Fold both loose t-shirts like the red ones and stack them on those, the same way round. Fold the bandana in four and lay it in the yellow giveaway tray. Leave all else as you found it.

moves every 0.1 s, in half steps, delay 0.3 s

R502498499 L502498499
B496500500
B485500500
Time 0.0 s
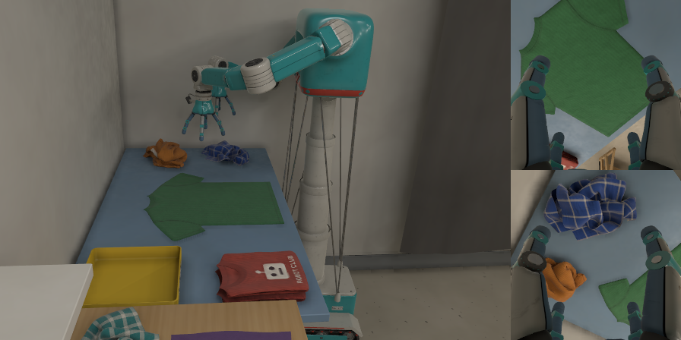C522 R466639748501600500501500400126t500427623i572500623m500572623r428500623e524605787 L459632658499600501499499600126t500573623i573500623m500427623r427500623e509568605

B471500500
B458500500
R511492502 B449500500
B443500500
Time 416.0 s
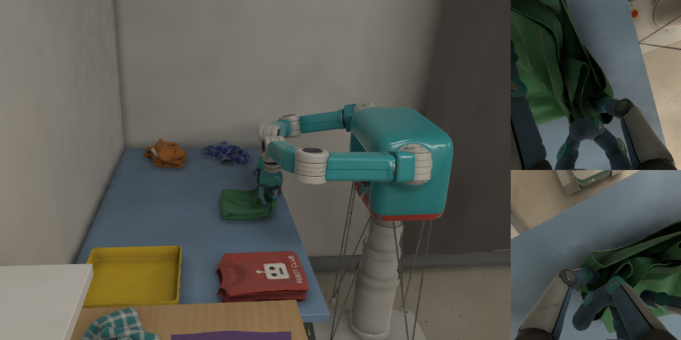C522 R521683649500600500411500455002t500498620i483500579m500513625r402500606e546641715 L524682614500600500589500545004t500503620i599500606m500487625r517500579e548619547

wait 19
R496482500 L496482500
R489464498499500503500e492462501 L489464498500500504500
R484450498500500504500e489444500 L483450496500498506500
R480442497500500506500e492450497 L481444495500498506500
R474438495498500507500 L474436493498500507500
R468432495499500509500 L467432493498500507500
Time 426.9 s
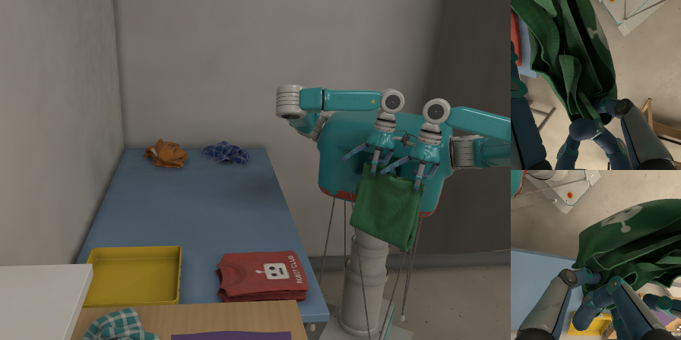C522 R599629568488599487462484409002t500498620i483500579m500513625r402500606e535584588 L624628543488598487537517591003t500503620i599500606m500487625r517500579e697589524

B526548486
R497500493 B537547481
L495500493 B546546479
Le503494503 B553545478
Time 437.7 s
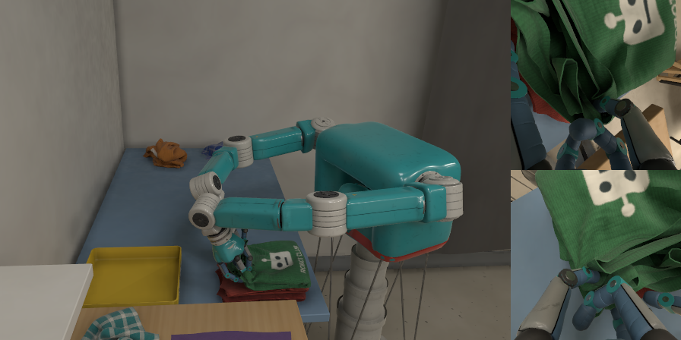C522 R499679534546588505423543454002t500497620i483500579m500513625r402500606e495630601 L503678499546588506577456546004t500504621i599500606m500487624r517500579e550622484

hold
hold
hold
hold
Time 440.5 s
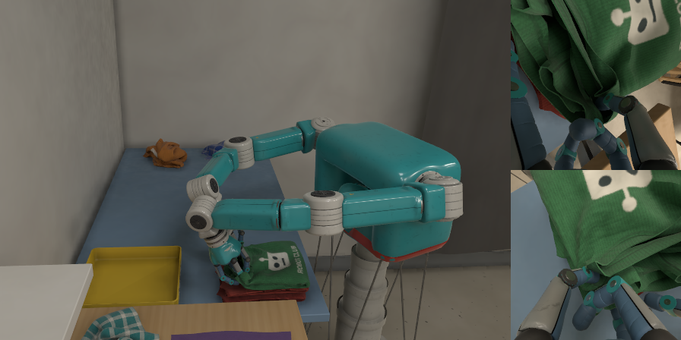C522 R497680534545589506422543454002t500497620i483500579m500513625r402500606e496631600 L501679499545589507578457546014t500510621i599500606m500483623r517500579e549623486

Lm500490501
Lm500489501
Lm500489500
Lm500490500
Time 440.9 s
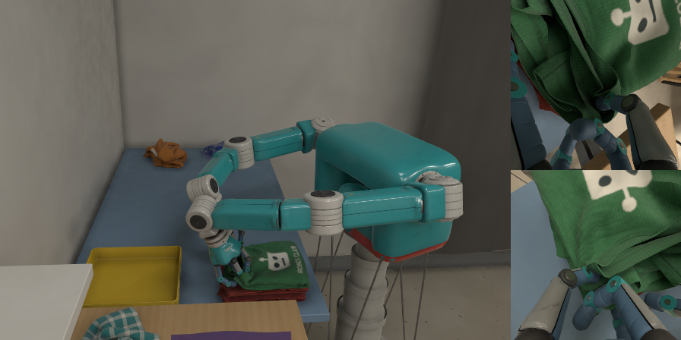C522 R497680534545589506422543454002t500497620i483500579m500513625r402500606e496631600 L501679499545589507578457546022t500509620i599500606m500474623r517500579e549623486

hold
Lm500496500
hold
hold
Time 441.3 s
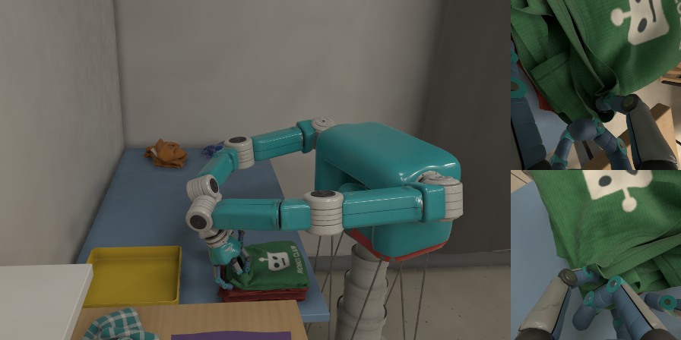C522 R497680534545589506422543454002t500497620i483500579m500513625r402500606e496631600 L501679499545589507578457546033t500509620i599500606m500463623r517500579e549623486

Rt500495500m500501498
Rt500493501m500507500
Rt500494500
Rt500497500m500507500 Lt500501501
Rm500507499
Rm500507499
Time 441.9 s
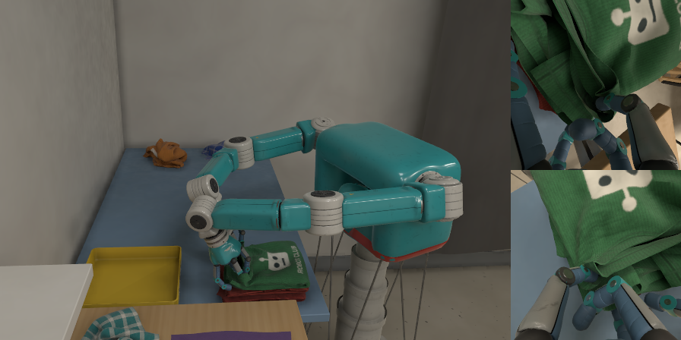C522 R497680534545589506422543454007t500493620i483500579m500514624r402500606e496631600 L501679499545589507578457546035t500509620i599500606m500461623r517500579e549623486

Rm500508499
Rm500509500
Rm500510500
Rm500511500
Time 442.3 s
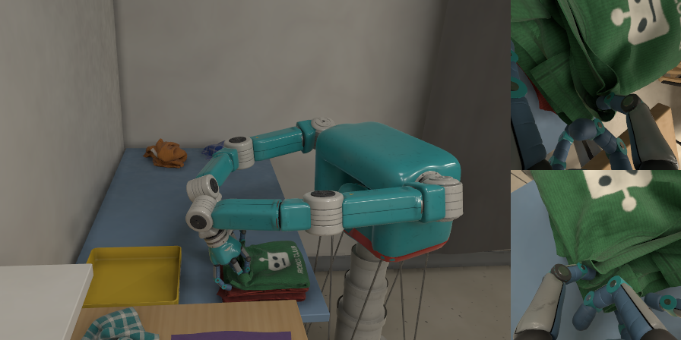C522 R497680534545589506422543454020t500490620i483500579m500523623r402500606e496631600 L501679499545589507578457546036t500510621i599500606m500461623r517500579e549623486

Rm500510500
hold
hold
hold
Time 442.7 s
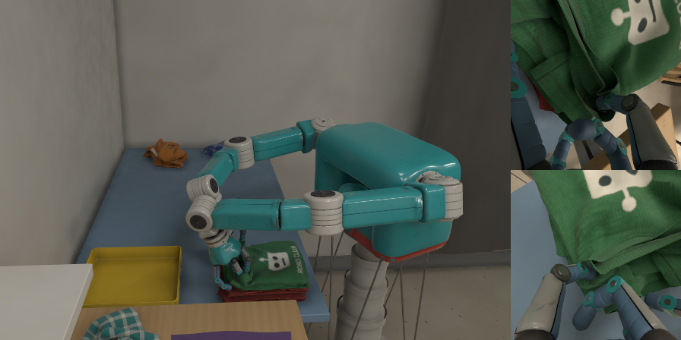C522 R497680534545589506422543454031t500490620i483500579m500535623r402500606e496631600 L501679499545589507578457546036t500510621i599500606m500461623r517500579e549623486

hold
hold
R497496499499500503500 L498496501499500503500
R493496498500500504500 L494496500498500505500
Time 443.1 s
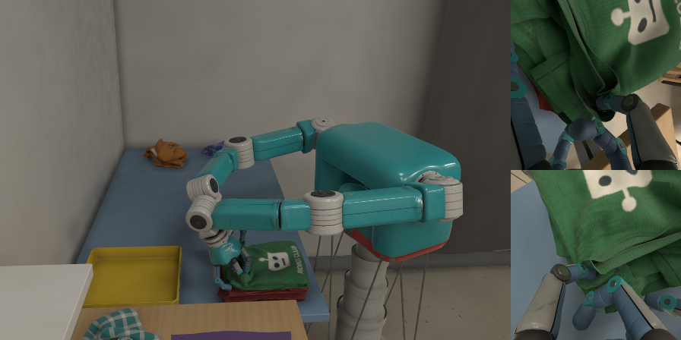C522 R497680534545589506422543454036t500490620i483500579m500540623r402500606e496631600 L501679499545589507578457546036t500510621i599500606m500461623r517500579e549623486

R489496498498500507500 L489496500498500507500
R487496499499500509500t500499501 L485496499498500507500
R482494498499502509500 L482494498497500510500
R480492499498502511500 L482494498498500511500
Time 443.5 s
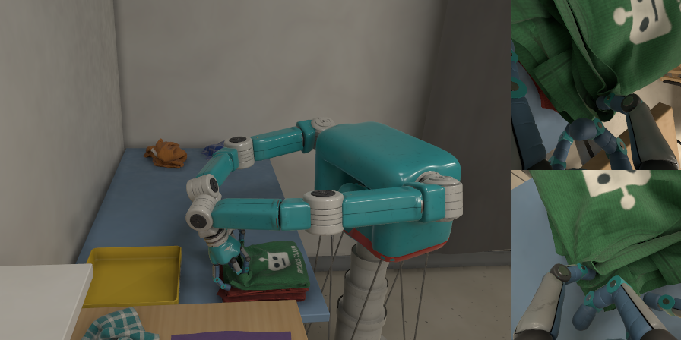C522 R496680534543590506421541454036t500490620i483500579m500540623r402500606e496630599 L500679498543590506579460547036t500510621i599500606m500461623r517500579e549623487

R480492497497500514500 L479494495499500513500
R477492496498500516500e498482501 L475494497497500514500
R473494498498500518500e499478503 L473492498496500519500
R471492496497500520500t500499501e499482503 L473492498497502520500
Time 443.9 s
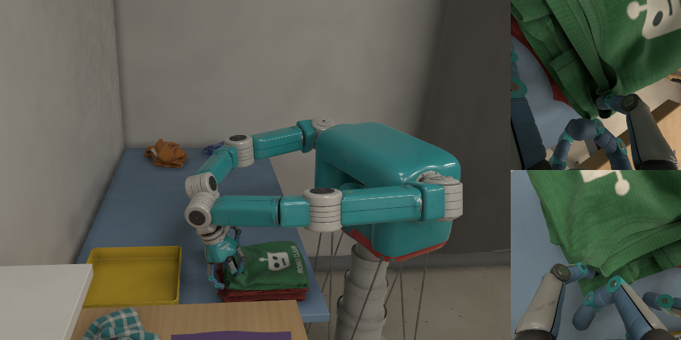C522 R492680533536593505418534454037t500489621i483500579m500540623r402500606e495628599 L496679498536593505581466547036t500510621i599500606m500461623r517500579e548622489

R473490496497500520500 L473490496497500520500
R474490499496500519500t500498501 L471490498497500520500
R476486505498500516500 L475486497498500518500
R479478512498500516500t500499501 L479478495498500516500
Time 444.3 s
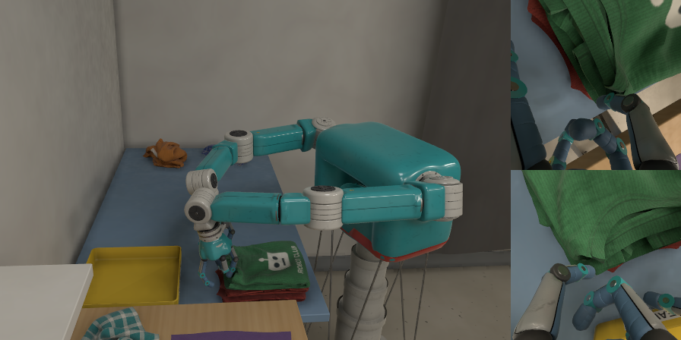C522 R485679532523597503414522453037t500489622i483500579m500540623r402500606e495624600 L489678497524597503585478547036t500510621i599500606m500461623r517500579e549620487

R479472523497500514500t500499501 L481472496499500513500
R480466531498500511500 L484466498498500511500
R482462537500500511500 L486462497498500511500
R486460540500500511500 L488460496499500509500
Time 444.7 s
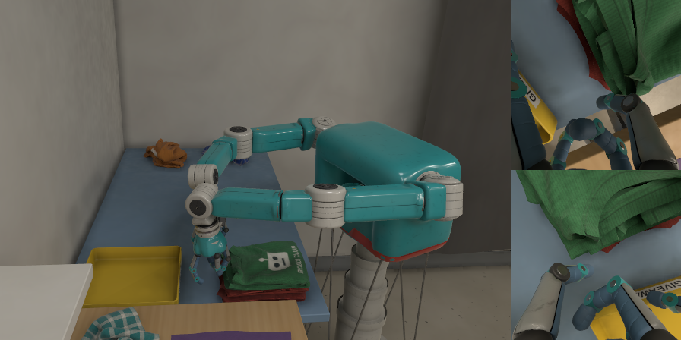C522 R480676533512599502413512453039t500487622i483500579m500540623r402500606e494622602 L484675496512599501587489548036t500510621i599500606m500461623r517500579e549618485

R486462542499500509500 L492462495498500507500
R488464541 L492462497498500507500
R490468536500500504500 L495466498
R494472528 L497472499500500504500
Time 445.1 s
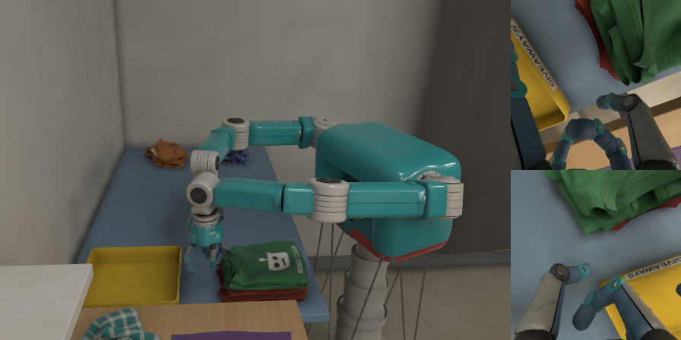C522 R475668542503600500412503453040t500487623i483500579m500540623r402500606e491616613 L480667495504600500588497548036t500510621i599500606m500461623r517500579e550612484

R496482519 L500482500
hold
hold
hold
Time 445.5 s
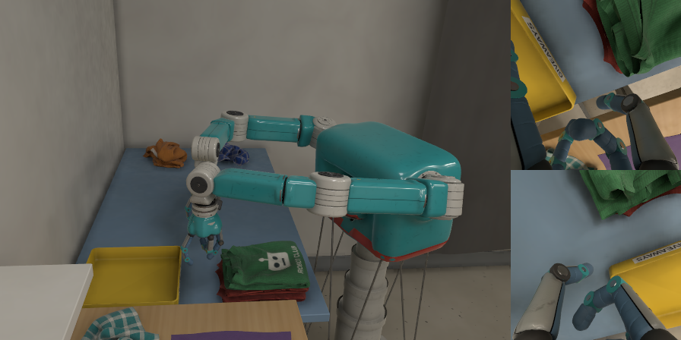C522 R473662549500600500412500453040t500487623i483500579m500540623r402500606e490613619 L479661495500600500588501548036t500510621i599500606m500461623r517500579e550609484

R503496501 B499500500
B493500500
L503496501 B482500500
B470500500
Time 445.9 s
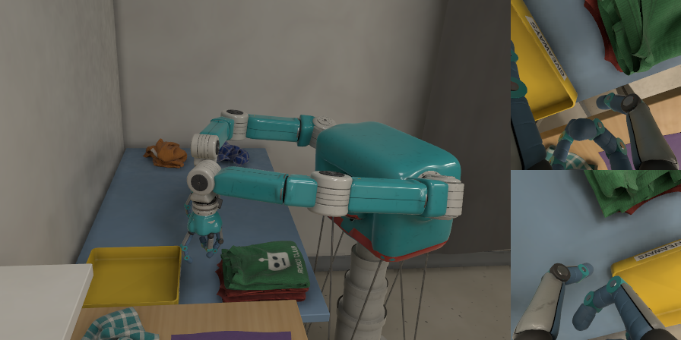C522 R473662549500600500412500453040t500487623i483500579m500540623r402500606e490613620 L479661495500600500588501548036t500510621i599500606m500461623r517500579e551609484

R506494504499500503500 B459500500
B450500500
B442500500
B438500500
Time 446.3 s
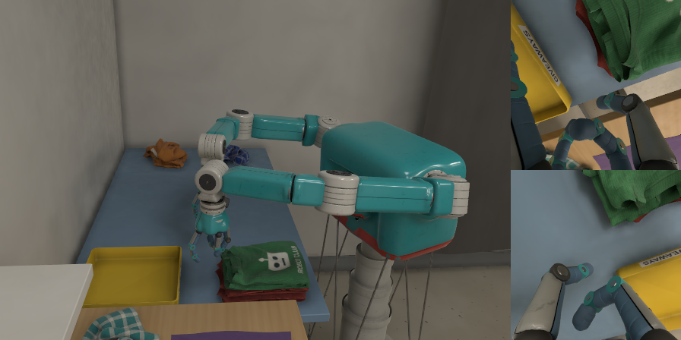C522 R482662553500600500412500453040t500487623i483500579m500540623r402500606e501613625 L487661499500600500588500548036t500510621i599500606m500461623r517500579e562609489

B437500499
B438500499
L500498500 B442500499
B450500499
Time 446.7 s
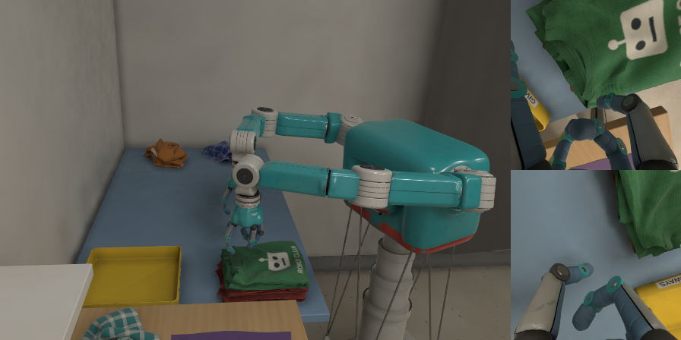C522 R505662564500600500412500453040t500487623i483500579m500540623r402500606e524613636 L511661509500600500588501548036t500510621i599500606m500461623r517500579e585609500

B459500499
B470500499
R499498498 B482500499
B494500498
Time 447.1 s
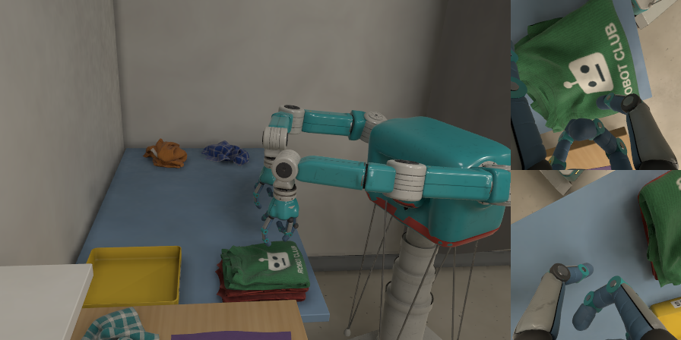C522 R526662574499600500412499453040t500487623i483500579m500540623r402500606e544613645 L532660519499600499588501547036t500510621i599500606m500461623r517500579e605609509

B499500493
B500500487
B501500481
B501499474
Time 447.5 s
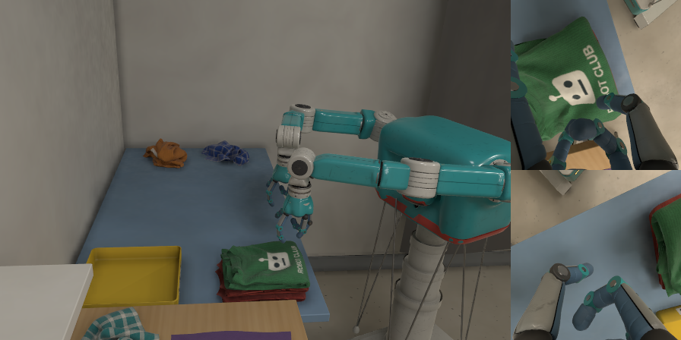C522 R532662577500600500412500453040t500487623i483500579m500540623r402500606e549613648 L537661522500600500588501547036t500510621i599500606m500461623r517500579e608609511

R499500503 B501498467
L499498503 B501497461
B500495456
B500493451
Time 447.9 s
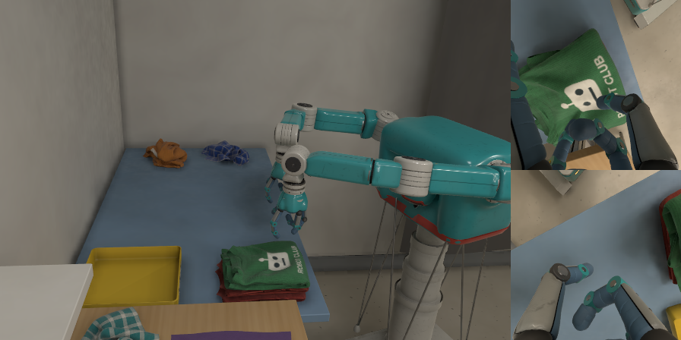C522 R531662585500600500409500459040t500487623i483500579m500540623r402500606e553613656 L532661530500600500591501541036t500510621i599500606m500461623r517500579e602609515

R503496501 L503496501 B500492444
B500489442
B500487437
L500498500 B500485433
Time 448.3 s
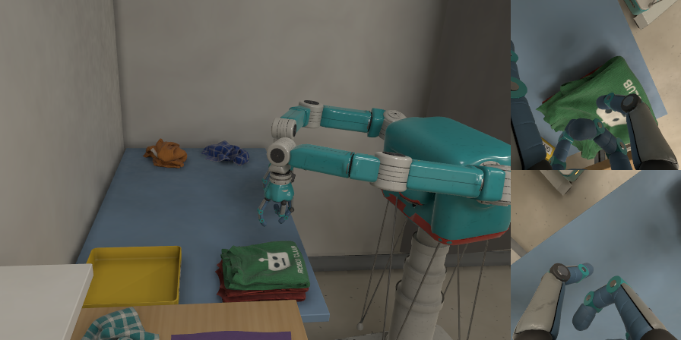C522 R530662603499600500404499473040t500487623i483500579m500540623r402500606e563613671 L524660549499600500596501527036t500510621i599500606m500461623r517500579e590610525

B499482432
R501498502 L501498502 B499479429
B500476422
L501498504500502500500 B500473420
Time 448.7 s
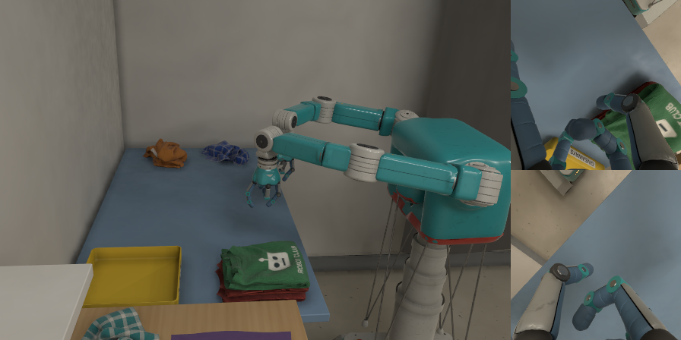C522 R533662629500600500400500493040t500487623i483500579m500540623r402500606e579613688 L516661576500600500600501508036t500510621i599500606m500461623r517500579e576610539

B501470423
B503467417
B505464414
B506461427
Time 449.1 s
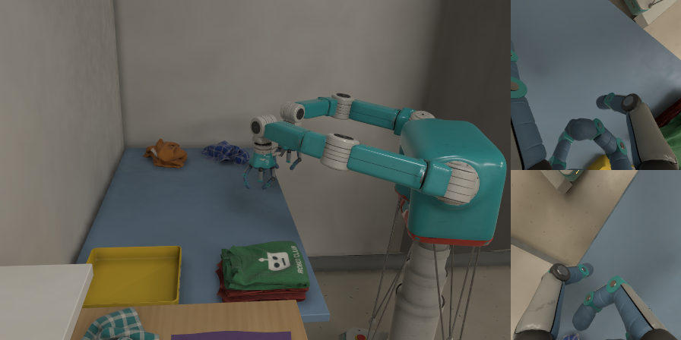C522 R543662655500600500401500515040t500487623i483500579m500540623r402500606e602613703 L514661608500600500599500485036t500510621i599500606m500461623r517500579e564610559

B506457439
B506454445
B505451447
B505448448
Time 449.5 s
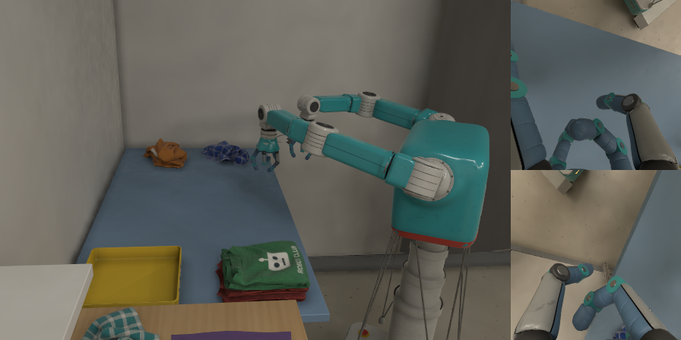C522 R561662683500600500409500541040t500487623i483500579m500540623r402500606e626613713 L521661645500600500591500459036t500510621i599500606m500461623r517500579e556610582

B505446451
B504443457
B503440460
R500496500 B503438464
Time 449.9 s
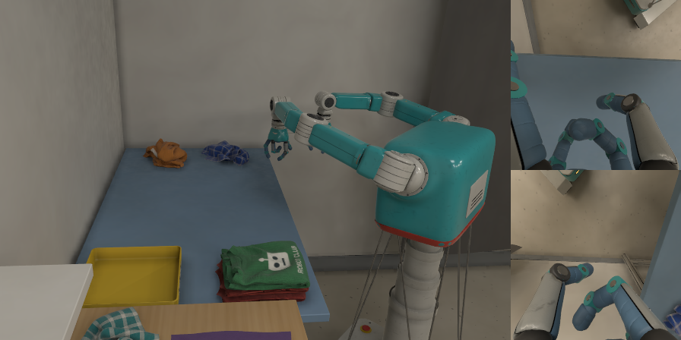C522 R580662703500600500421500561040t500487623i483500579m500540623r402500606e651613717 L533661676500600500579500439036t500510621i599500606m500461623r517500579e553610606

B503435471
B502433476
B501431481
L501496497500498500500 B501429487
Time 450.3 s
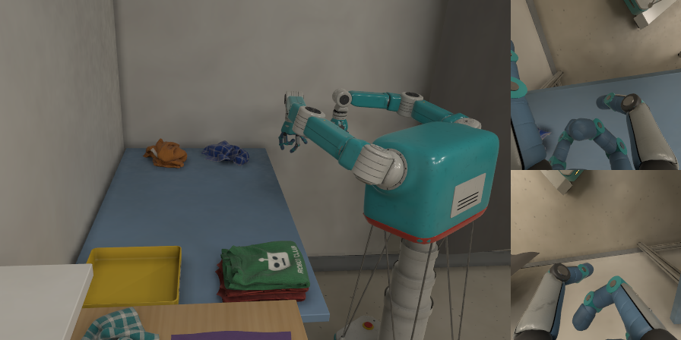C522 R601662718500600500435500576040t500487623i483500579m500540623r402500606e675613716 L549661701500600500565500424036t500510621i599500606m500461623r517500579e554610631

B501428494
B500426500
B499425507
R500496496 B498425511
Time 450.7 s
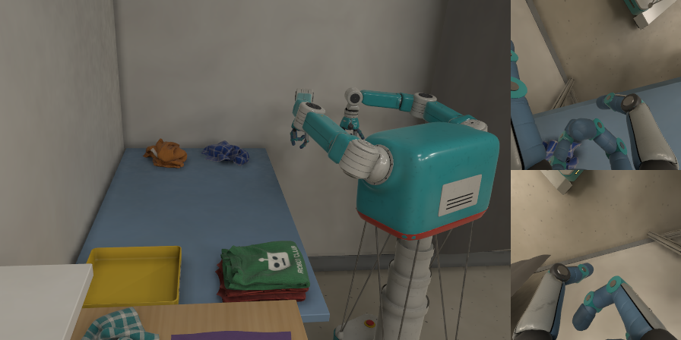C522 R613662725500600500444500583040t500487623i483500579m500540623r402500606e685613715 L559661714500600500556500417036t500510621i599500606m500461623r517500579e556610642

L499496496 B498425511
B501426505
B507427509
B514426540
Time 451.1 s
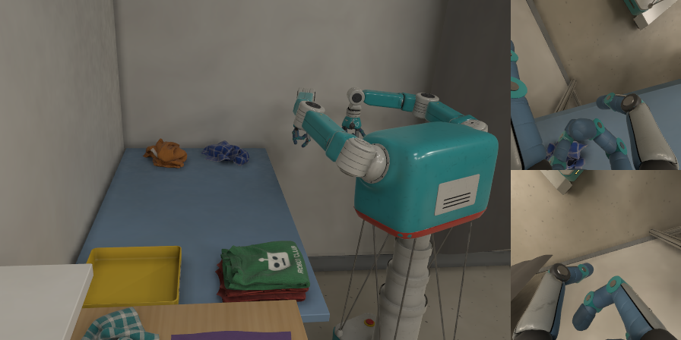C522 R610662725500600500443500582040t500487623i483500579m500540623r402500606e682613716 L557661713500600500558500418036t500510621i599500606m500461623r517500579e555610640

R492498497 L490500497 B519427560
R495494491 B523429573
L501496497 B526432579
B530436587
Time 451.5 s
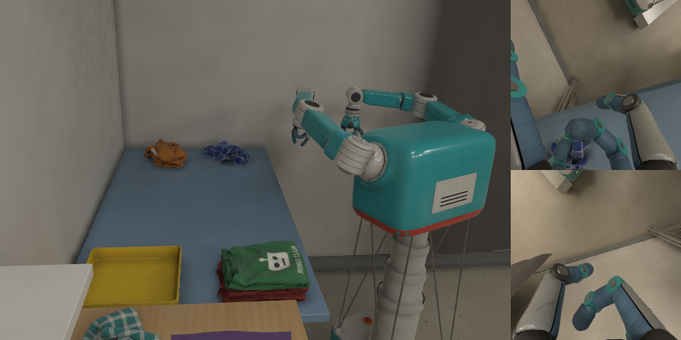C522 R610662730500600500444500583040t500487623i483500579m500540623r402500606e682613719 L557661718500600500556500417036t500510621i599500606m500461623r517500579e553610646

L497500499 B533439595
L499498496 B537443600
R499496498 B540447602
R496500500 B541451605
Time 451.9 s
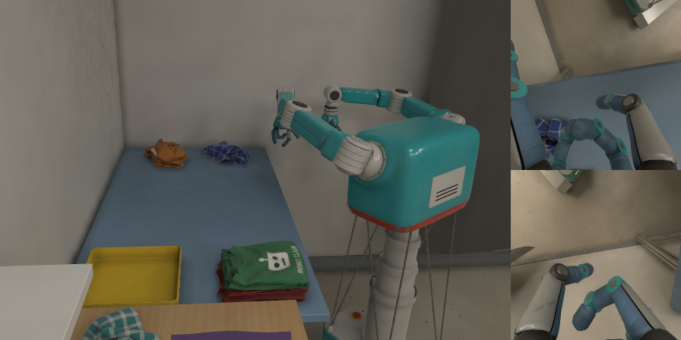C522 R586662732500600500432500574040t500487623i483500579m500540623r402500606e658613733 L534661712500600500568500427036t500510621i599500606m500461623r517500579e542610641

R499498498500498500500 B543455607
B544460607
R500498500 L500498500 B545464607
B544468605
